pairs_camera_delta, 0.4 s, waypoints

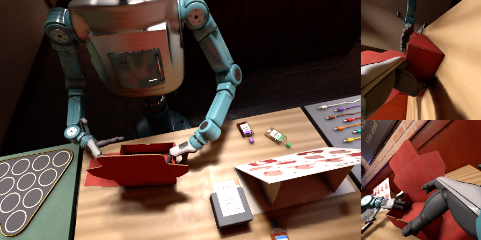R -245 127 793, 98 -1 21, 16 72 -68, 96, tips 15 -16 121, 21 109 123, 1 109 124. L -19 205 819, -15 92 37, 98 8 18, 4, tips 17 -40 122, 22 -58 124, 4 -60 125. Base. Camera 808, -6 -57 -82

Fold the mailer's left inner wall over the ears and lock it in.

R: position x=-55 y=-12 z=-26 rotation rx=-3.3 ry=-9.4 rz=+0.1 thumb thumb_x=+0 thumb_y=+0 thumb_z=+0 index index_x=+0 index_y=+0 index_z=+0 middle middle_x=+3 middle_y=+0 middle_z=+0 | L: position x=+0 y=+4 z=+9 rotation rx=-3.5 ry=+0.9 rz=+0.0 grip=-4 thumb thumb_x=+2 thumb_y=-20 thumb_z=-9 index index_x=-2 index_y=+10 index_z=-4 middle middle_x=+0 middle_y=+9 middle_z=-4 | base forward=+0 left=+0 turn_left=+0.0
